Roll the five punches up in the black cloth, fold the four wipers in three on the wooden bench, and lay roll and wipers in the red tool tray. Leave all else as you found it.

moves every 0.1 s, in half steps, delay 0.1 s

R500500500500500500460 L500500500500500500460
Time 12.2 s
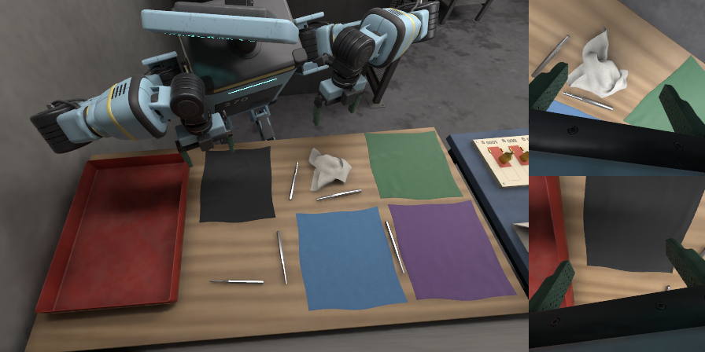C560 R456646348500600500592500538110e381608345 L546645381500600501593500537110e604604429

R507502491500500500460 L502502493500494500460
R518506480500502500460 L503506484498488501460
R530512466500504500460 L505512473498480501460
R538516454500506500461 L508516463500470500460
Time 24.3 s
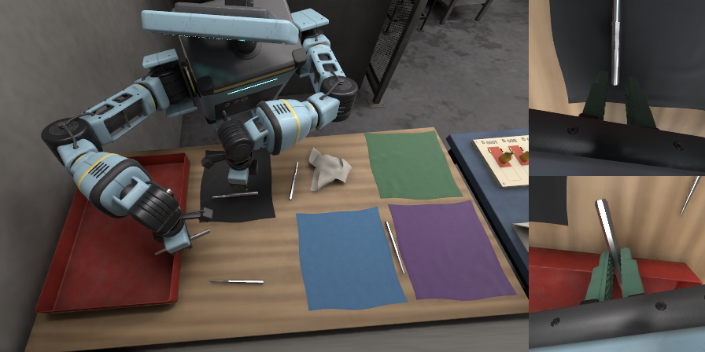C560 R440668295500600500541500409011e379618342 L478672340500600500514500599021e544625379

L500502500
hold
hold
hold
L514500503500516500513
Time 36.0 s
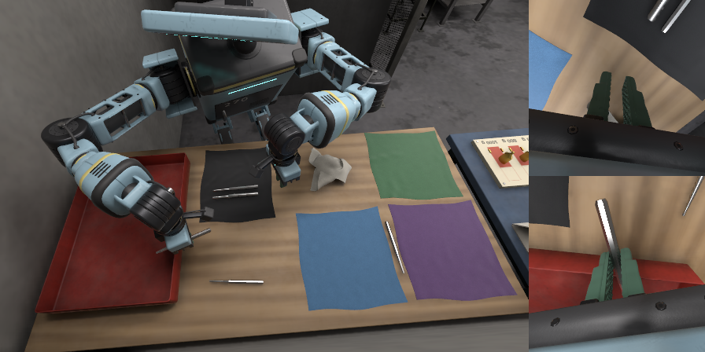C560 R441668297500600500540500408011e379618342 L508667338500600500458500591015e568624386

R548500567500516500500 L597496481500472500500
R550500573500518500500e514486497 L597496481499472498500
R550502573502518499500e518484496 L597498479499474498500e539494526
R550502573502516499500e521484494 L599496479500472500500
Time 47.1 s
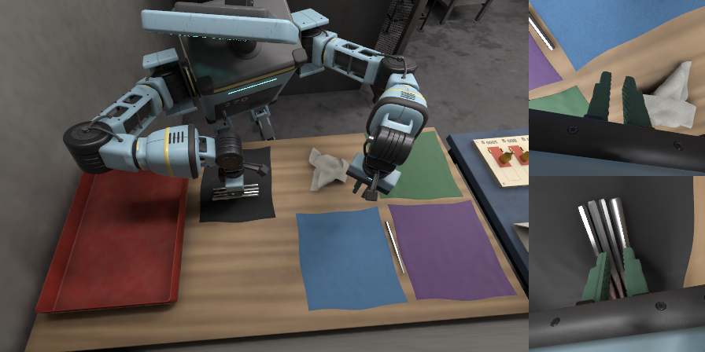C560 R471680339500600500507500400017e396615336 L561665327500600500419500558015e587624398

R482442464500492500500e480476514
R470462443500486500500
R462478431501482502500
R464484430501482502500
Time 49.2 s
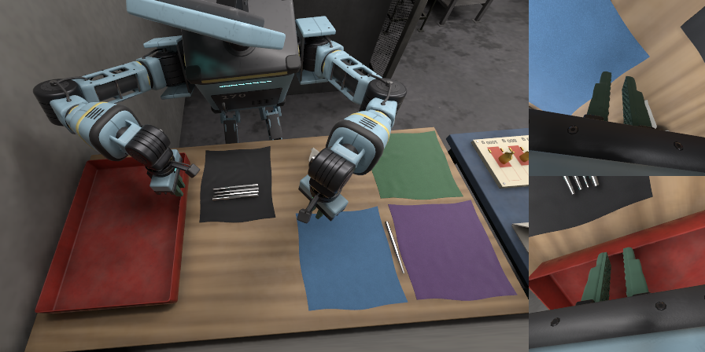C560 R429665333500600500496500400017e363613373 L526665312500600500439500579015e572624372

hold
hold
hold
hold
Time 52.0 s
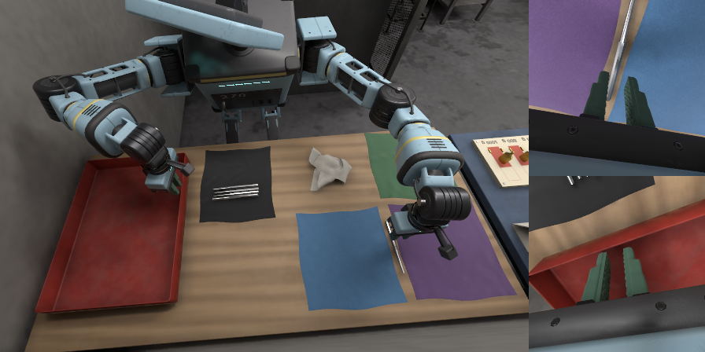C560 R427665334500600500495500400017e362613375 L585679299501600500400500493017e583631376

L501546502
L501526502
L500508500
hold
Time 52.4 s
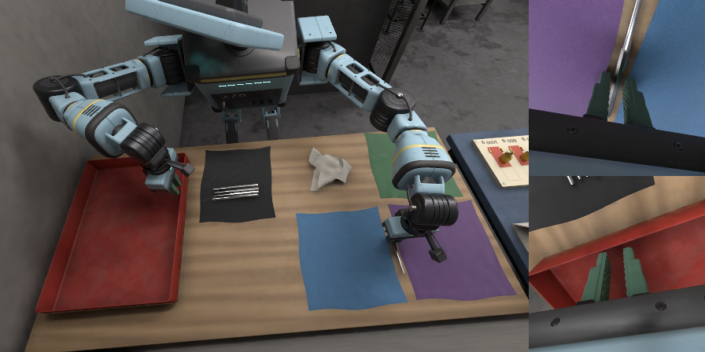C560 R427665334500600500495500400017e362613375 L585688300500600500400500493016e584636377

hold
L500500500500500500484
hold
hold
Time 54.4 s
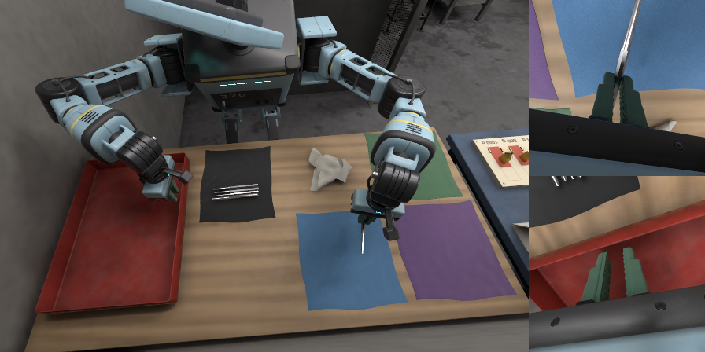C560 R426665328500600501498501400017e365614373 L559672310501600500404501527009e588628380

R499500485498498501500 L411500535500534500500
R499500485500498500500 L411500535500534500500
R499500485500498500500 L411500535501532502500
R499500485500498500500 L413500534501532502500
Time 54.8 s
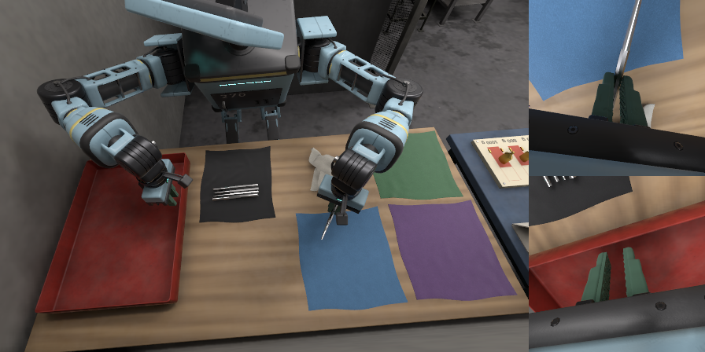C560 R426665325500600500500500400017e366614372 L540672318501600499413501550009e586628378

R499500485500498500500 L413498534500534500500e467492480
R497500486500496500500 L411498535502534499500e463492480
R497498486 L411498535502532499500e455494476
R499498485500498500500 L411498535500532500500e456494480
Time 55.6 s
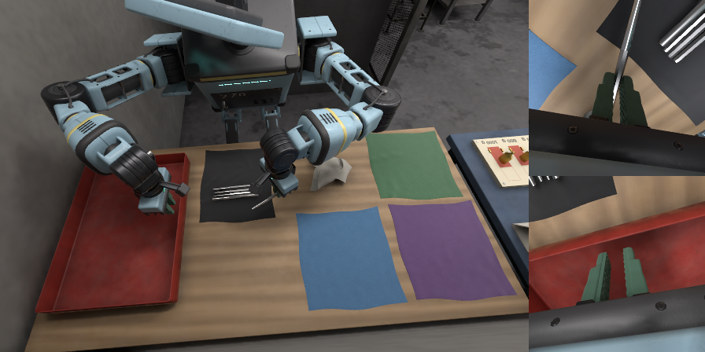C560 R425665318500600500504500400017e369614370 L501672333501600500449500586009e568627369

R499500485500496500500 L413498534501534502500
R499500485 L414500534500534500500
R499500485500498500500 L418506532500532500500
R498500488 L439524525500528500500
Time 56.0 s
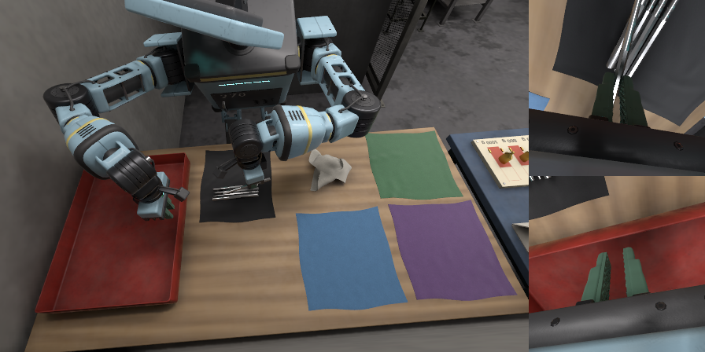C560 R425665315500600500506500400017e371615369 L481672341500600500472500596009e553626365

R500500489498498501500 L463542516500524500500
R501500491 L483546506501518502500
R500500494500498500500 L496538501499510503500
R499500496 L500522500500504500500
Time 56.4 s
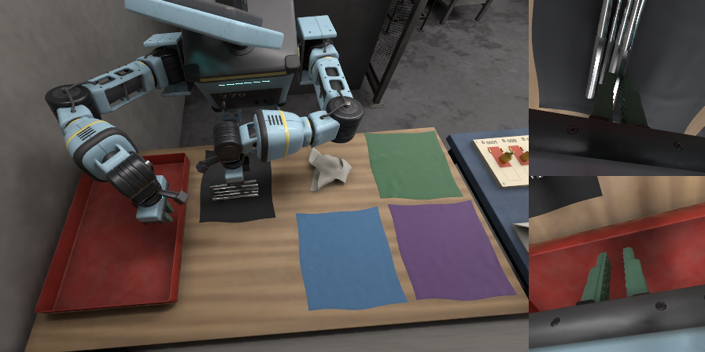C560 R425665313500600500507500400017e372615368 L472679344500600500490500600009e546630364

hold
hold
hold
L502504493
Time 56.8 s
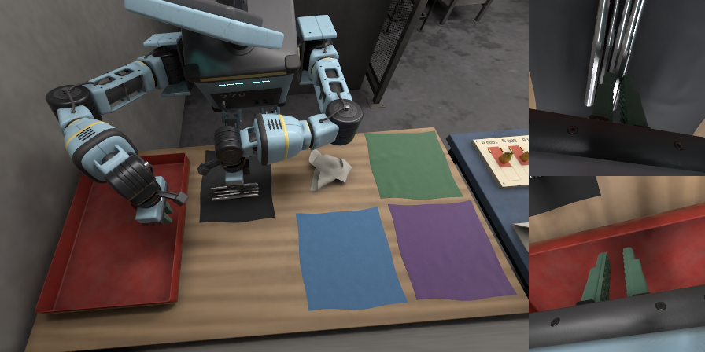C560 R425665312500600500508500400017e372615368 L472682344500600500492500600009e546632364

L501510485
L499516485
L498516490
L500508496
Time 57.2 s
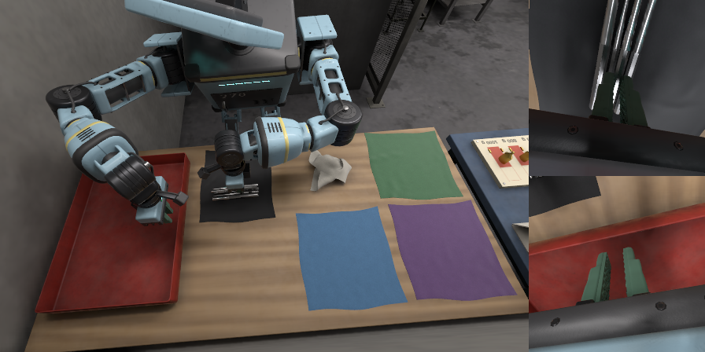C560 R425665312500600500508500400017e372615368 L472684342500600500492500600009e545633364

L501502497498500501500
hold
hold
L501502502500500500510
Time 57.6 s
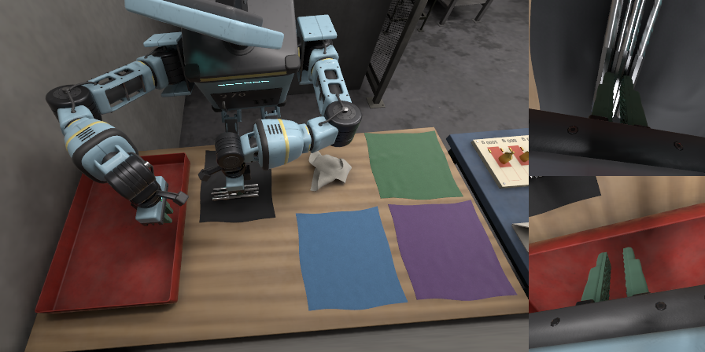C560 R425665312500600500508500400017e372615368 L472685341500600500492500600009e546634364

L501502502500500500508
L500500500
hold
hold
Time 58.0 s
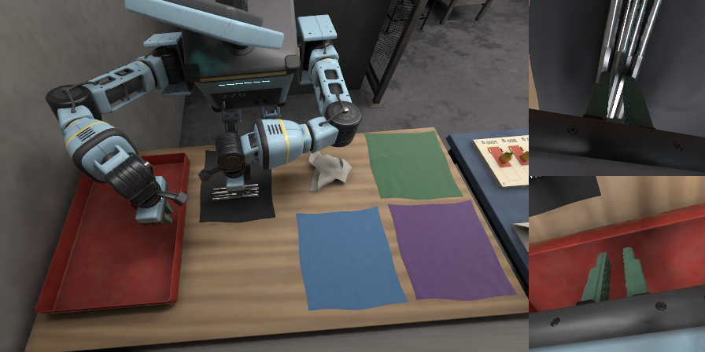C560 R425665312500600500508500400017e372615368 L472685341500600500492500600017e546634364

hold
R507508506 L500480500
R513520512 L504460499
R520528520 L523452487
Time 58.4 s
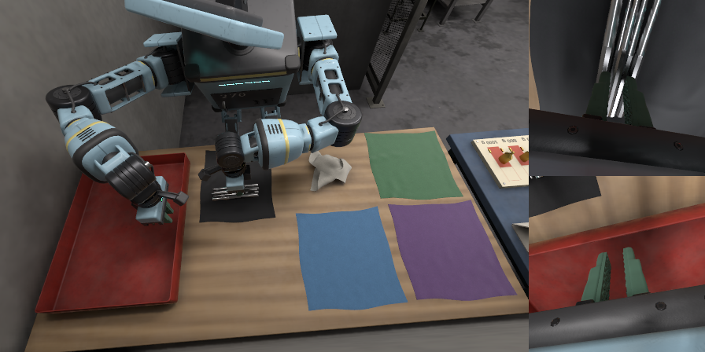C560 R425666312500600500508500400017e372615368 L472684341500600500492500600017e546633364

R525530521 L540458477
R519520512 L531474480
hold
hold
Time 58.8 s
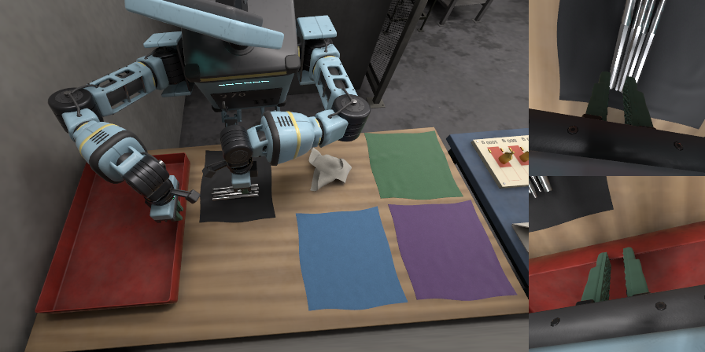C560 R430671316500600500508500400017e373617367 L478675338500600500492500600017e550629365

hold
R520506508500500500509 L532500482500500500509
R541514513 L565500463
R552518513e529500485 L580502456
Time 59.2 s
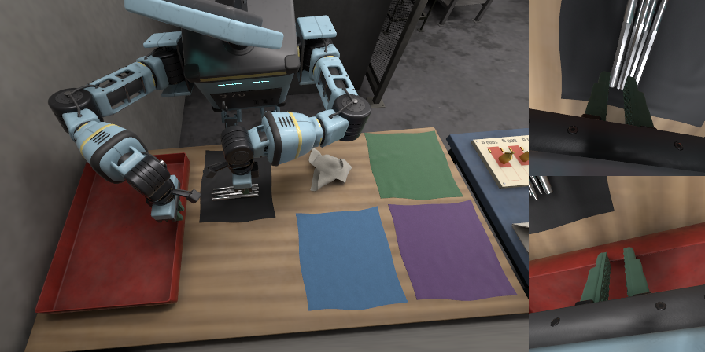C560 R431672317500600500507500400025e373617366 L480675336500600500492500600025e551629365

R547520512e527498488 L575502455e545496511
R536524510 L559508459e530500506
R524526506 L540516464e513508501
R514528503 L516528473
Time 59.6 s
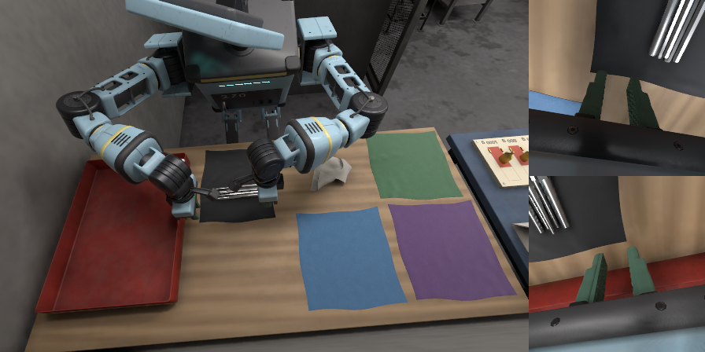C560 R441676319500600500507500400026e379618364 L496676327500600500492500600026e561629367

R509520501 L496526482
R504514500 L492520495
hold
hold
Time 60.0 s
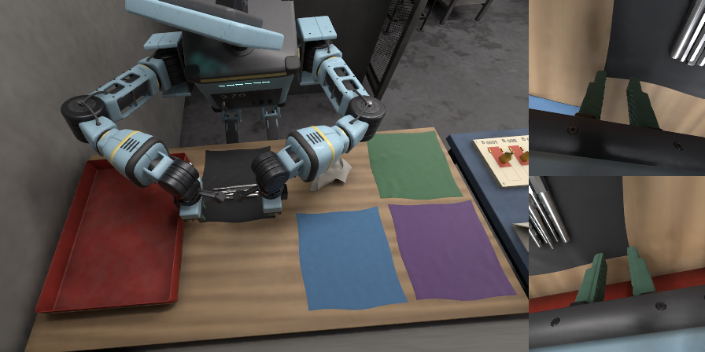C560 R443681320500600500507500400026e380620362 L497681323500600500492500600026e561632366

hold
R499514503 L498514501
R498528505 L498528501
R498534505 L499534503
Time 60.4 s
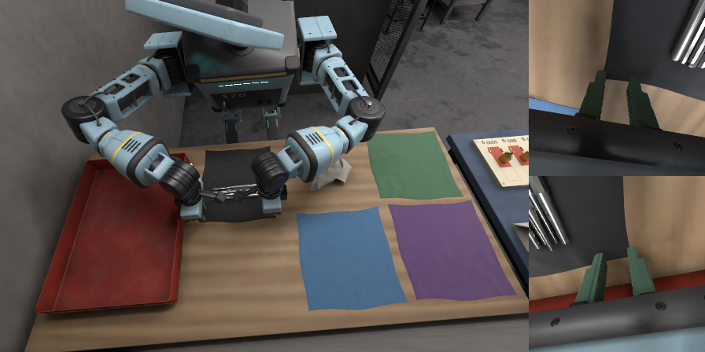C560 R443683320499600500507500400026e380620362 L497683323500600500492500600026e561632366

R499530503 L499532503
R499520503 L500520500
L500506500
hold
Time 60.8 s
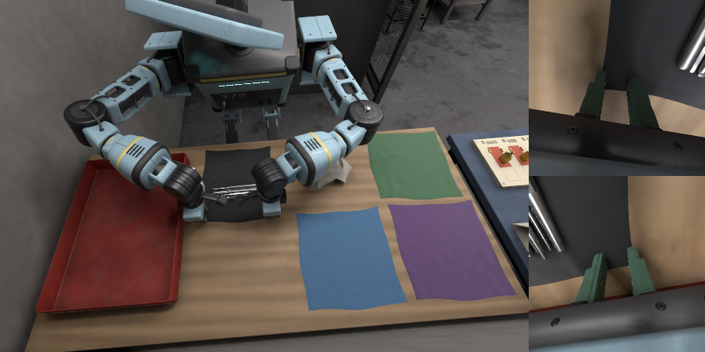C560 R443688321500600500507500400026e380623362 L497688323500600500492500600026e561636366

hold
R498504501500500500497 L500500500500500500497
hold
R500504500500500500497 L500500500500500500497
hold
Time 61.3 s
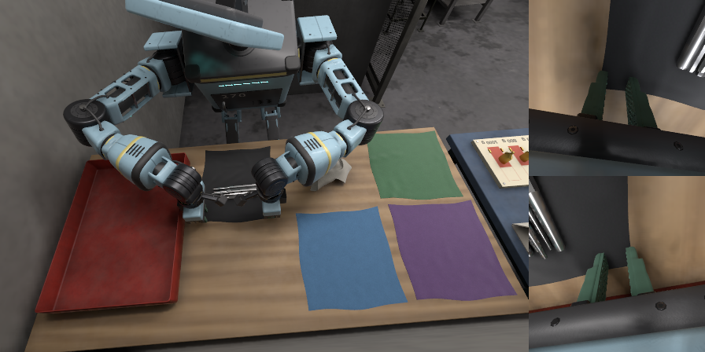C560 R443688321500600500507500400023e379623362 L497688324500600500492500600023e561636366

R500504500502500499497 L499500498500500500497
hold
R500504500500500500497 L500500500500500500497
hold
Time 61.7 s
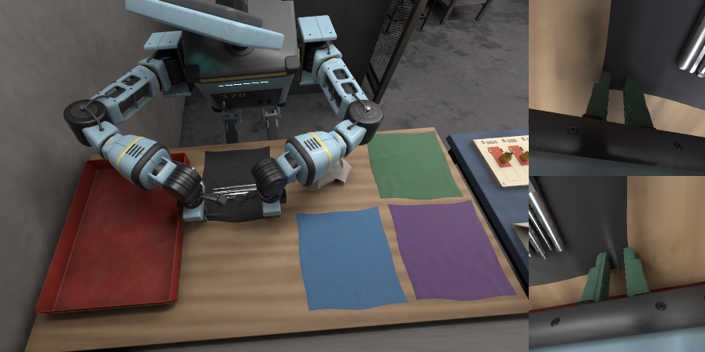C560 R443688321500600500507500400018e380623362 L497688323500600500492500600017e561636366

R498504501500500500497 L500500500500500500497
hold
R499504498500500500497 L500502500502500499497
hold
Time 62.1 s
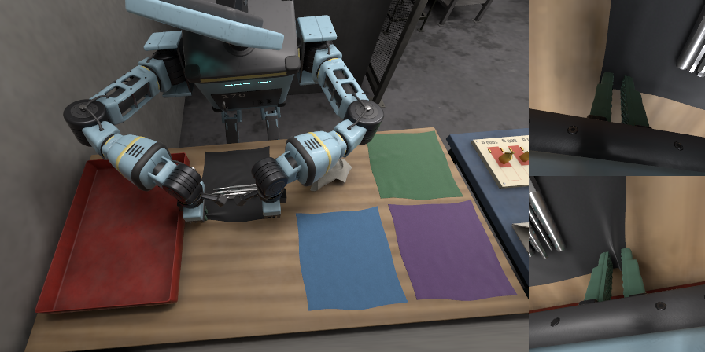C560 R443688321500600500507500400013e379623362 L497688324500600500492500600011e561636366

R500504500500500500497 L500500500500500500497
hold
R498504501500500500497
hold
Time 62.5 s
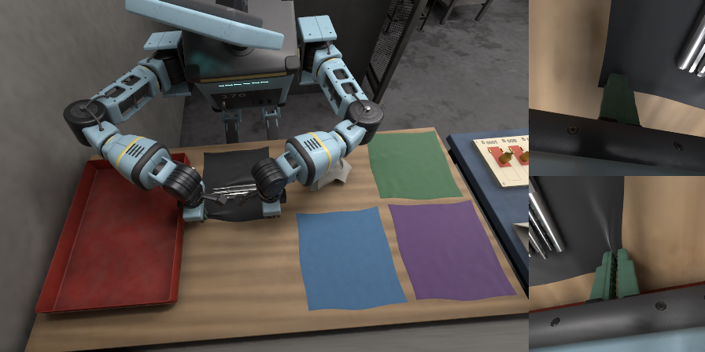C560 R443688321500600500507500400005e379623362 L497688324500600500492500600000e561636366

hold
hold
L499502498
R500504500500500500507
hold
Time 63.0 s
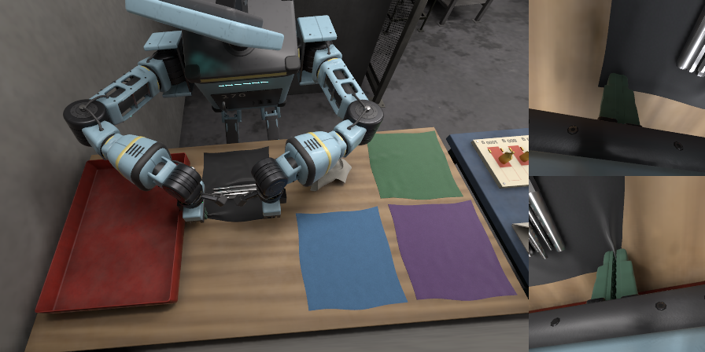C560 R443688321500600500507500400002e379623362 L497688323500600500492500600000e561636366

hold
hold
hold
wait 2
L500500500500500500526
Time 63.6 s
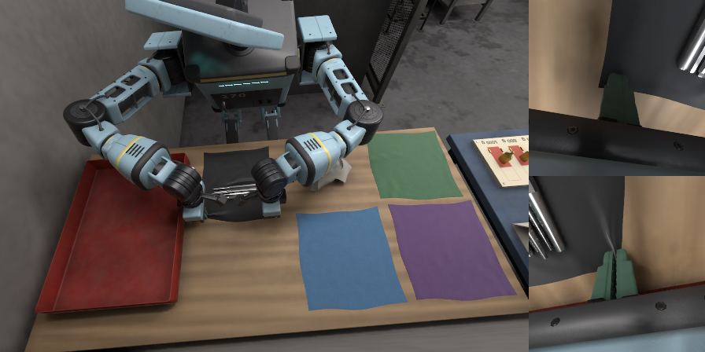C560 R443688321500600500507499400002e379623362 L497689323500600500492500600000e561636366

hold
hold
hold
hold
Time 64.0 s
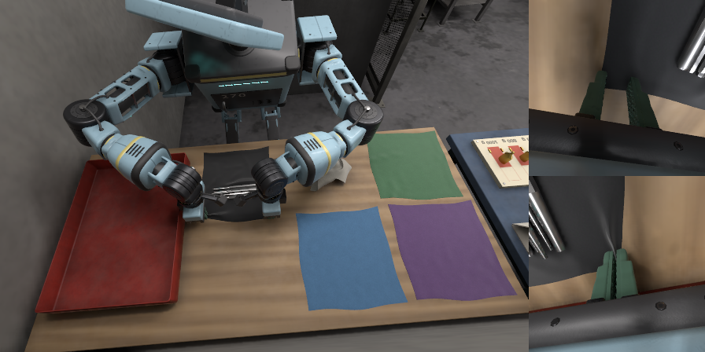C560 R443688321500600499507499400002e379623362 L497689323500600500492500600026e561636366

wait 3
L500504500
L499506498
hold
hold
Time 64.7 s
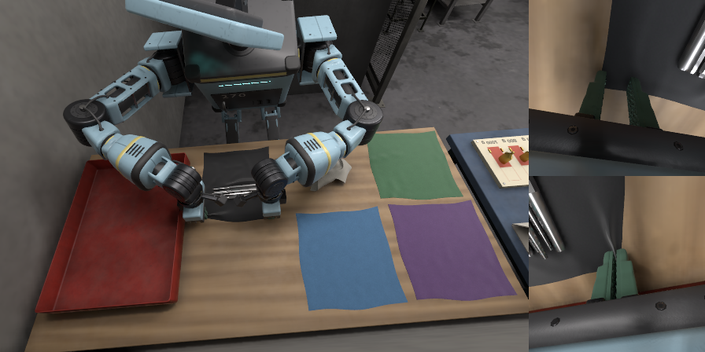C560 R443688321500600499507499400002e379623362 L497689323500600500492500600026e561636366

hold
L500504500500500500497
hold
L502502499500500500497
hold
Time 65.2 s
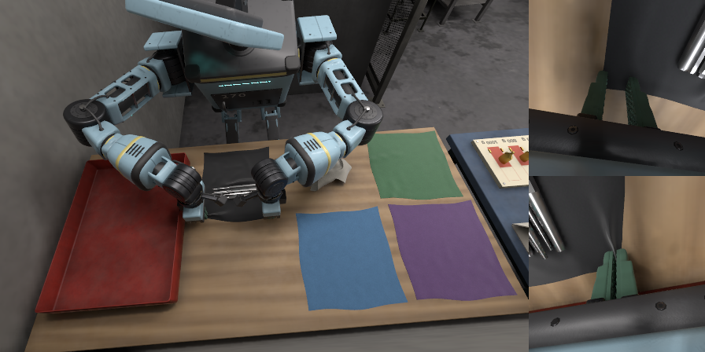C560 R443688321500600499507499400002e379623362 L497689323500600500492500600021e561636366

L500504500500500500497
hold
L499502498500500500497
hold
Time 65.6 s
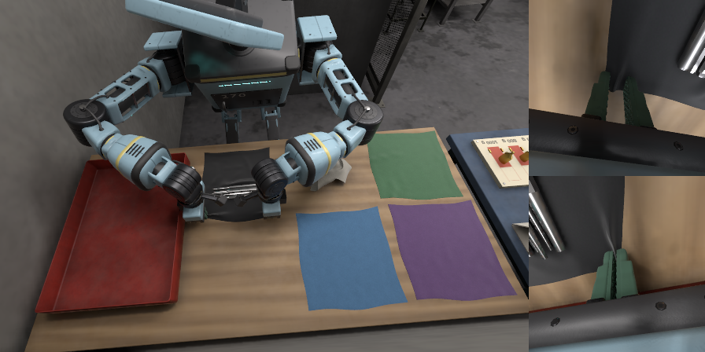C560 R443688321500600499507499400002e379623362 L497689323500600500492500600016e561636366

L500504500500500500497
hold
L502502499500500500497
hold
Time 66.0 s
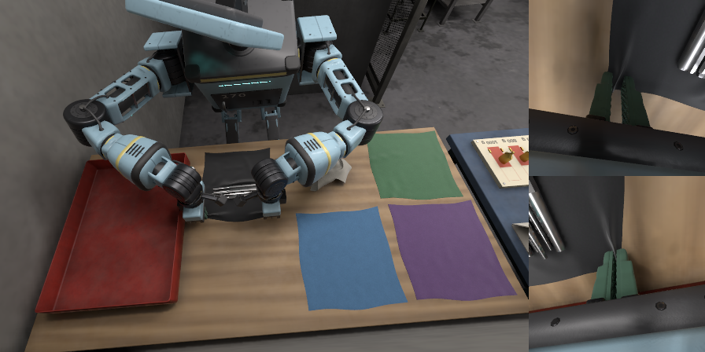C560 R443688321500600499507499400002e379623362 L497689323500600500492500600010e561636366

L499504498500500500497
hold
L500502500500502500497
hold
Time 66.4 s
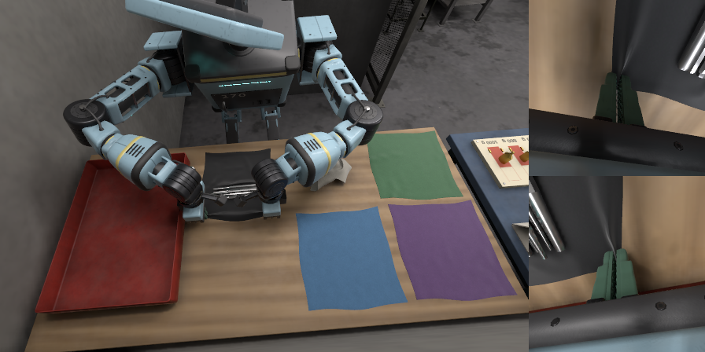C560 R443688321500600499507499400002e379623362 L497689323500600500492500600002e561636366

hold
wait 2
L500502500500500500507
hold
L499502498500500500507
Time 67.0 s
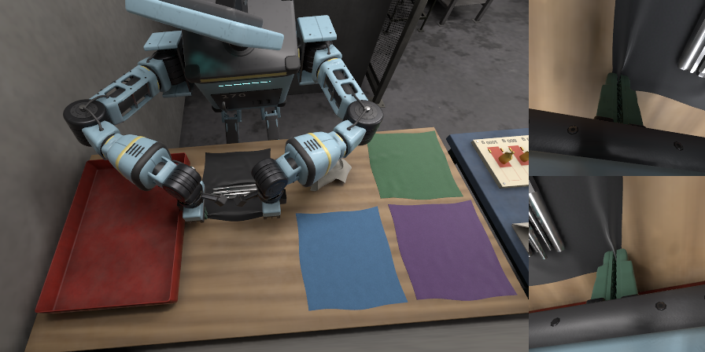C560 R443688321500600499507499400002e379623362 L497689323500600500493500600003e561636366

hold
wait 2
R500494504496500500492 L500496504496500500492
R499486509491500499500 L500486511489500500500
R497476516485500499500 L499476515482498498500
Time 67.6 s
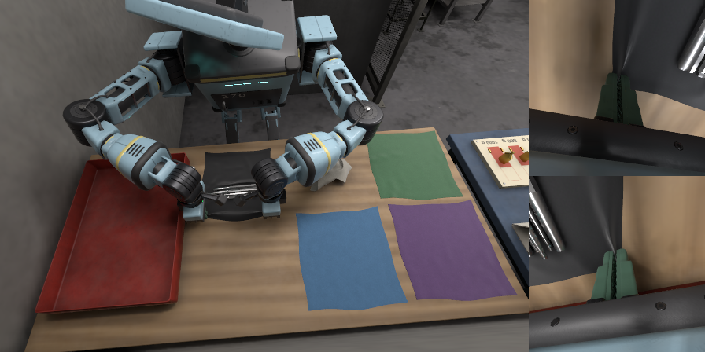C560 R443687321500600498507498400002e379623362 L497689324500600499493501600002e561636366

R499472520478500499500 L499470520478500498500
R498472522476500498500e472476521 L498470522478500498500
R498476524476500498500e472478521 L498476524476500498500
R499480526476500498500e473482520 L499480526476500498500
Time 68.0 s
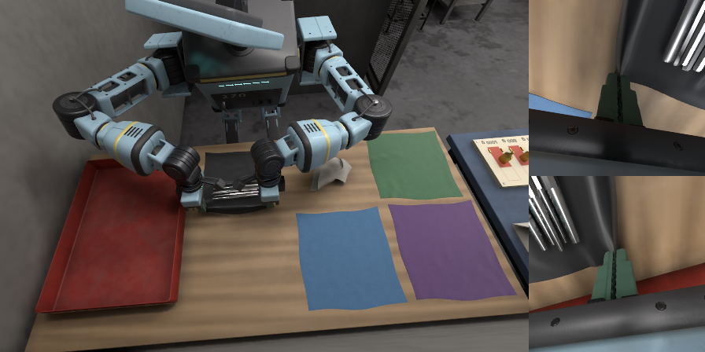C560 R443682325501599483507483402002e373619366 L496683328501599484493516598002e566632368

R500484528476500498500e475484520 L498486529476500498500
R498490530476500498500 L498490529476500498500
R497492531476500498500 L497492531476500498500
R496498529476500498500 L497498531476500498500
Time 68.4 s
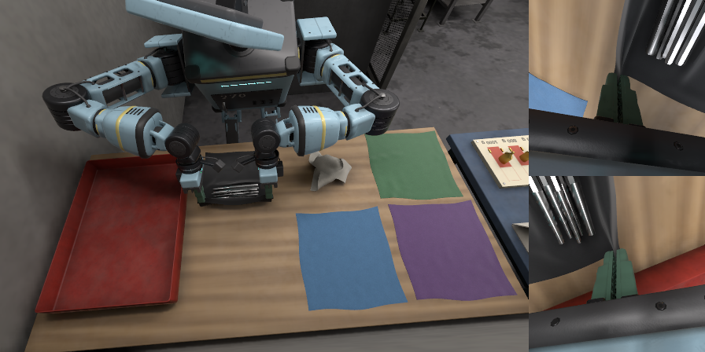C560 R443678331502594465507465407002e368616370 L496679334503594465493535593002e570629370

R498504529476500498500 L498502530476500498500
R498508530476500498500 L498508530476500498500e498492501
R497510533476500498500 L498512530476500498500
R498512529480500497500 L498512529480500499500
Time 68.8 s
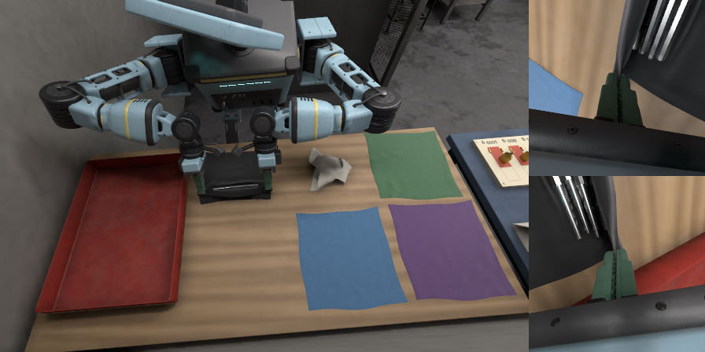C560 R442679338503586448506448415002e365616372 L496680341504586448494552585002e570628370

R498514524484500497500 L498514524484500497500
R499512515489500500500 L498512518489500498500
R501508508494500500500 L499510513491500499500
hold
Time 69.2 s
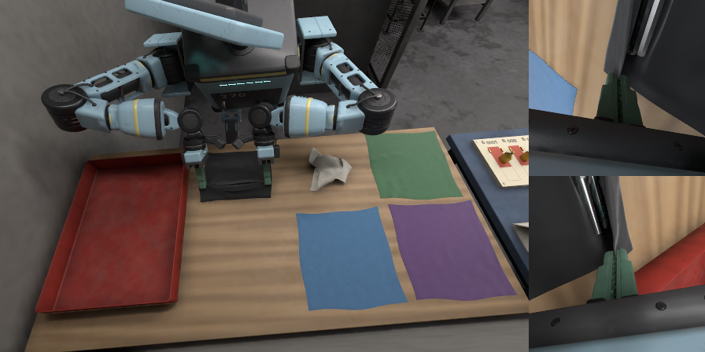C560 R441681343505578438505437422002e365619371 L495682346505578438494563578002e568629369

R498502501498500501500 L501502502
R498500501
hold
hold
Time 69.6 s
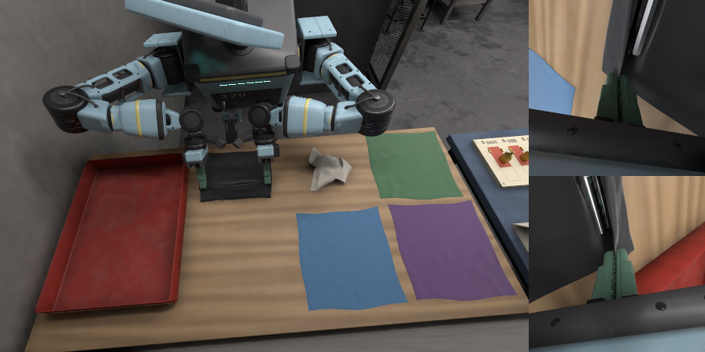C560 R441682344505577436506436423002e365619371 L495683347505577436494564576002e568629369

hold
hold
R500500500500500500526 L500500500500500500526
hold
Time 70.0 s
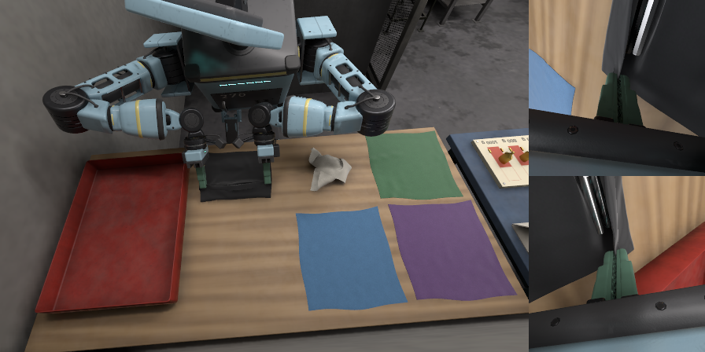C560 R441682344505577436506436423002e365619371 L495683347505577436494564577002e568629369

hold
hold
hold
hold
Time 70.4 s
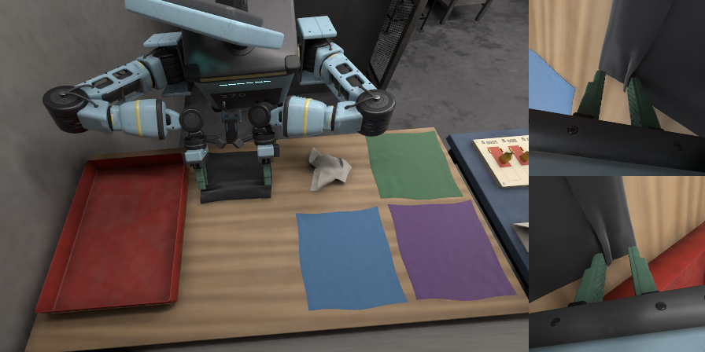C560 R441682344505577436506436423028e365619371 L495683347505577436494564577028e568629369

hold
hold
R501498504507500502500 L500498506506500500500
R502498510515500501500 L500498513513500501500
R502496518522500501500 L501494519520500503500
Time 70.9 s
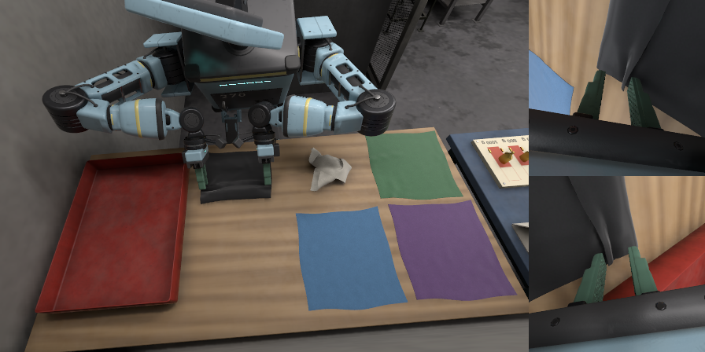C560 R442682344504579439506439421028e365619371 L495683348505579439495562579028e568629369

R502494523527500503500 L500494523527500503500
R503490526529500502500e502478506 L500492528530500502500
R502488529529500502500 L500490530530500502500
R499488532529500502500 L499488532529500502500
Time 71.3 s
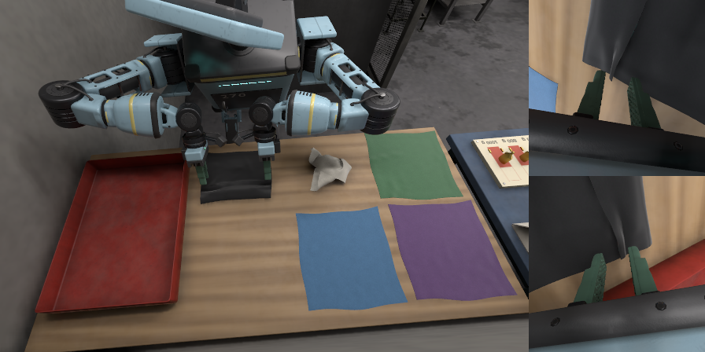C560 R442680350503590456507456410028e365616372 L495681353503590456493544589028e570629370

R498486535530500502500 L499486537529500502500
R497484537530500502500 L497486539530500502500
R496484542529500502500 L496486542529500502500
R497488550527500503500 L495488549526500501500e497494499
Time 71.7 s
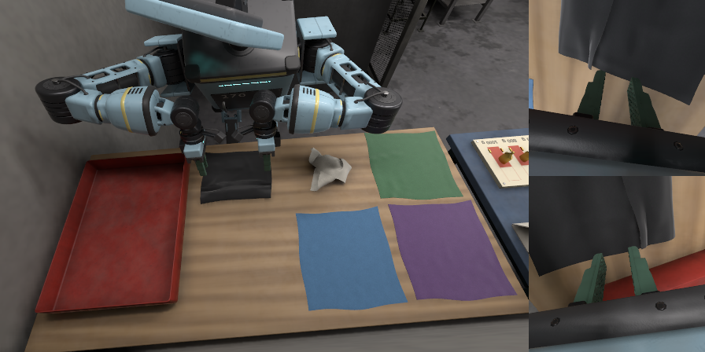C560 R442677358502597477507477403028e365613373 L495678361502597477493523597028e571628370

R495492557525500504500e500490504 L495492557524500502500e494496502
R496496563522500502500e501490504 L496498563522500501500
R496502563518500502500e499494503 L496502563518500502500
R495510555513500501500 L497510555513500501500
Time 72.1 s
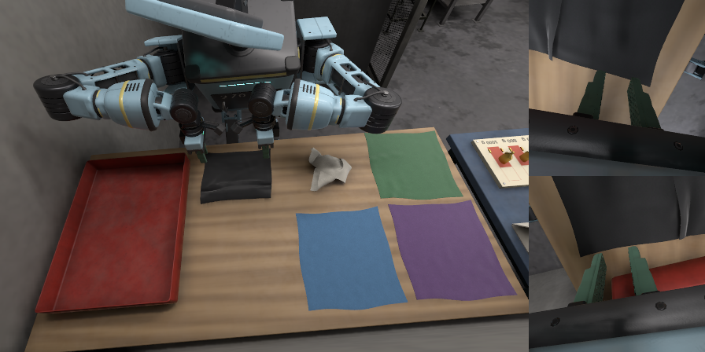C560 R441675371500600495508495400028e365611374 L494677374501600493493507600028e570628370

R496518542511500500500 L496520542511500500500
R498524522 L498524522
R498524507 L500524506
R501514502 L500514500
